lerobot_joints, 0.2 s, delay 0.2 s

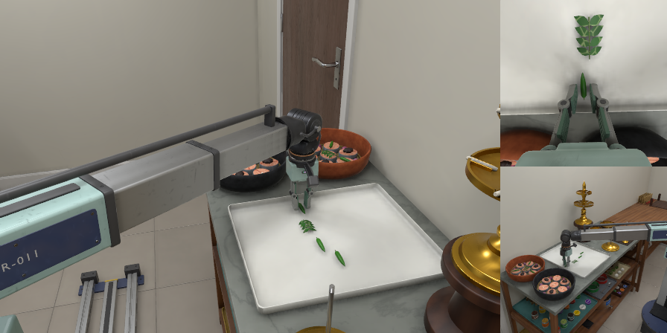R joints 54 85 197 197 0 -85 126, 548 -692 24, 0 -1 -100, 1 100 -1, 21. Torso joints 613. Base. Camera -326 -384 647, 86 -17 -48, -21 -98 -3
{"j1.pos": 54.2, "j2.pos": 85.2, "j3.pos": 197.2, "j4.pos": 197.1, "j5.pos": -0.3, "j6.pos": -85.0, "j7.pos": 126.1, "grip.pos": 22, "t1.pos": 612.5, "forward.pos": 0.0, "left.pos": 0.0, "turn_left.pos": 0.0}

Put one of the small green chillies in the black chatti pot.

{"j1.pos": 54.2, "j2.pos": 85.0, "j3.pos": 197.3, "j4.pos": 197.2, "j5.pos": -0.3, "j6.pos": -84.7, "j7.pos": 126.1, "grip.pos": 22, "t1.pos": 612.6, "forward.pos": -0.1, "left.pos": 0.0, "turn_left.pos": 0.0}
